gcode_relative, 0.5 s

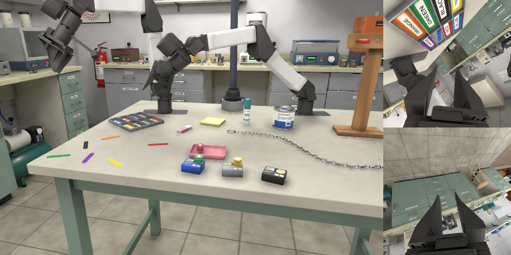R 269 -638 212, 32 -51 -80, 95 19 26, 32. L 204 -332 122, -39 -73 -56, 33 -68 66, 40. Camera 1179 -95 322, -94 -7 -33, -7 100 -1

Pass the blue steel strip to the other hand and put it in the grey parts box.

T2 G91 G1 X-0.3 Y28.0 Z15.7 A2.6 B0.2 C0.0 S39.8
